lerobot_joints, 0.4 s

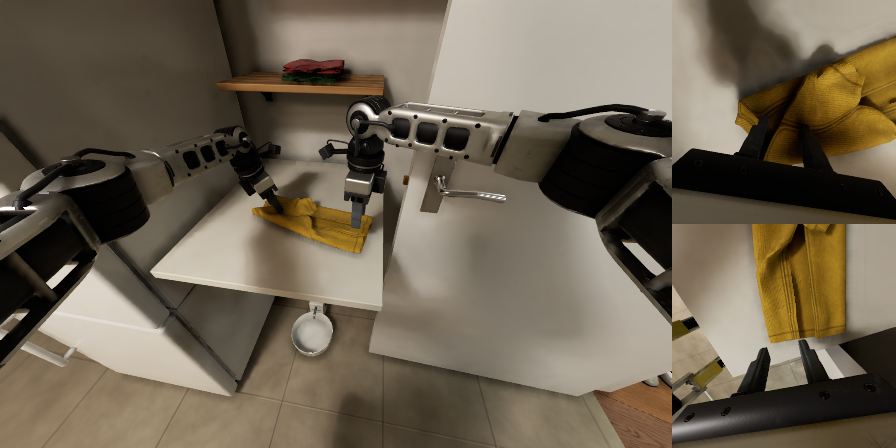R joints 96 12 -95 67 -83 88 -20, 526 -36 952, 0 2 -100, 97 -26 -1, 41. L joints 86 18 -95 32 -75 70 -42, 661 198 885, 19 -25 -95, -79 -61 0, 42. Torso joints 384. Base. Camera 125 3 1267, 76 2 -65, 3 -100 0
{"right_j1.pos": 95.6, "right_j2.pos": 12.2, "right_j3.pos": -94.9, "right_j4.pos": 67.3, "right_j5.pos": -82.5, "right_j6.pos": 87.6, "right_j7.pos": -20.1, "right_grip.pos": 37, "left_j1.pos": 85.8, "left_j2.pos": 18.2, "left_j3.pos": -94.8, "left_j4.pos": 31.5, "left_j5.pos": -74.8, "left_j6.pos": 69.6, "left_j7.pos": -41.6, "left_grip.pos": 38, "t1.pos": 384.3, "forward.pos": 0.0, "left.pos": 0.0, "turn_left.pos": 0.0}

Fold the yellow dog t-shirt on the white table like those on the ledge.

{"right_j1.pos": 95.6, "right_j2.pos": 12.2, "right_j3.pos": -94.9, "right_j4.pos": 67.3, "right_j5.pos": -82.5, "right_j6.pos": 87.6, "right_j7.pos": -20.1, "right_grip.pos": 37, "left_j1.pos": 85.4, "left_j2.pos": 18.0, "left_j3.pos": -94.8, "left_j4.pos": 31.1, "left_j5.pos": -74.8, "left_j6.pos": 69.3, "left_j7.pos": -41.9, "left_grip.pos": 32, "t1.pos": 384.3, "forward.pos": 0.0, "left.pos": 0.0, "turn_left.pos": 0.0}
